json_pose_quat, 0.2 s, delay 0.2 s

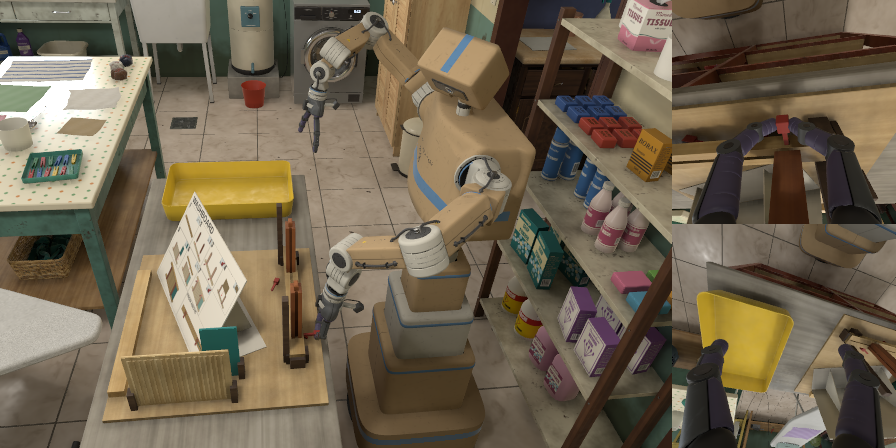R 422 -298 298, 19 6 -98, -26 97 0, 126, tips 0 -74 146, 0 74 147. L 442 349 58, 24 -4 -97, 8 100 -2, 9, tips 0 12 145, 0 -14 146. Base. Camera 558 1317 1173, -12 -79 -61, -99 12 4
{"right": {"position": [0.422, -0.298, 0.298], "rotation": [0.099, -0.130, 0.986, 0.015], "gripper": 0.126, "thumb": [0.000, -0.074, 0.146], "index": [0.000, 0.074, 0.147]}, "left": {"position": [0.442, 0.349, 0.058], "rotation": [0.123, 0.040, 0.991, -0.015], "gripper": 0.009, "thumb": [0.000, 0.012, 0.145], "index": [0.000, -0.014, 0.146]}, "base": [0.000, 0.000, 0.000]}

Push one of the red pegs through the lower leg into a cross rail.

{"right": {"position": [0.423, -0.298, 0.298]}, "left": {"position": [0.461, 0.349, 0.058], "rotation": [0.124, 0.040, 0.991, -0.014], "gripper": 0.000, "thumb": [0.000, -0.002, 0.139], "index": [0.000, 0.007, 0.137]}}
